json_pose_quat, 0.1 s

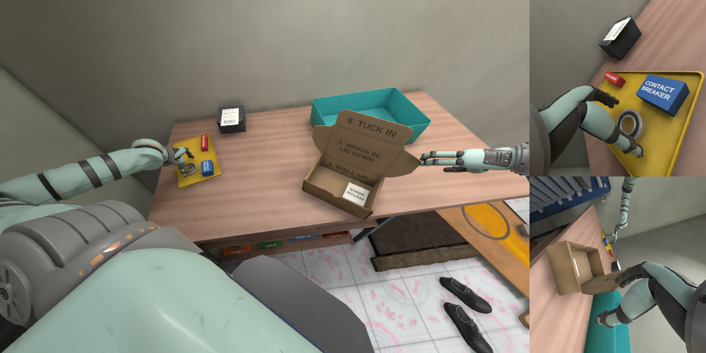R 579 -155 980, 32 44 -84, -38 87 31, 60, tips 13 3 104, 18 75 106, 4 76 105. L 297 562 836, 2 1 -100, -87 -50 -2, 79, tips 12 7 104, 17 -83 106, 3 -86 105. Base. Head 33 50. Camera 116 43 1365, 45 35 -82, 54 -84 -6
{"right": {"position": [0.579, -0.155, 0.980], "rotation": [0.200, -0.159, 0.947, 0.197], "gripper": 0.060, "thumb": [0.013, 0.003, 0.104], "index": [0.018, 0.075, 0.106], "middle": [0.004, 0.076, 0.105]}, "left": {"position": [0.297, 0.562, 0.836], "rotation": [0.010, -0.866, 0.500, -0.005], "gripper": 0.079, "thumb": [0.012, 0.007, 0.104], "index": [0.017, -0.083, 0.106], "middle": [0.003, -0.086, 0.105]}, "base": [0.000, 0.000, 0.000], "head": [0.578, 0.868]}

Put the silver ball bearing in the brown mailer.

{"right": {"position": [0.579, -0.155, 0.979], "index": [0.018, 0.076, 0.105]}, "left": {"position": [0.295, 0.563, 0.825], "gripper": 0.069, "thumb": [0.012, 0.001, 0.104], "index": [0.017, -0.082, 0.105], "middle": [0.003, -0.081, 0.105]}, "head": [0.576, 0.868]}
